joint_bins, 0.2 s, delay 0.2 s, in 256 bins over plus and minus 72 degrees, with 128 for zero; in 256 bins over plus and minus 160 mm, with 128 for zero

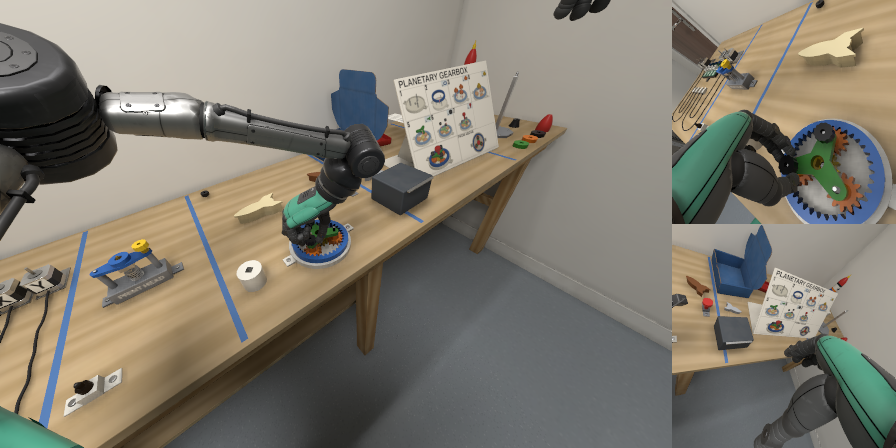R joints 136 41 -71 92 -90 101 -137, 521 -141 387, 0 1 -100, 99 16 0, 96, tips 15 -12 123, 21 106 124, 4 106 125, -13 107 122, -28 104 102. L joints 131 27 -121 97 99 -105 161, 514 182 55, 0 1 -100, 18 -98 -1, 20, tips 15 -29 124, 24 -63 126, 6 -64 126, -10 -40 66, -21 -39 59. Torso joints 142. Base. Camera 205 24 385, 72 23 -66, 25 -97 -7

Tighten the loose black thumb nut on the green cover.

128 128 128 128 128 128 128 255 128 128 128 128 128 128 128 128 128 128 128 128 128 128 128 134 139 125 146 109 142 99 5 128 126 128 128 130 128 128 129 128 128 128 127 128 127 127 128 128 128 128
